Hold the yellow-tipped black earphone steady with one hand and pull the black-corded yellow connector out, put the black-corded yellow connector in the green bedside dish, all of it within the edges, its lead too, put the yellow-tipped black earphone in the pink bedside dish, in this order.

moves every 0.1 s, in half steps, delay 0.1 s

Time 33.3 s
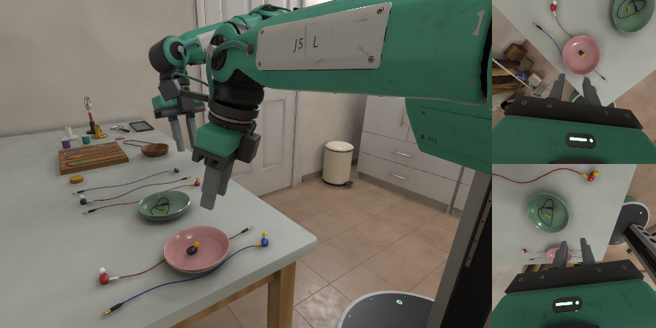C522 R464555408516596479576501565026e517480487 L485554347475597508533500595036e558498271

hold
hold
hold
hold
hold
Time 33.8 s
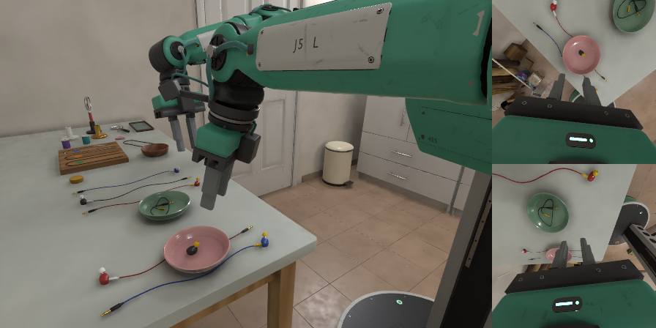C522 R464555408516597479576501565026e517480486 L485554347476597508533500595036e558498271

done
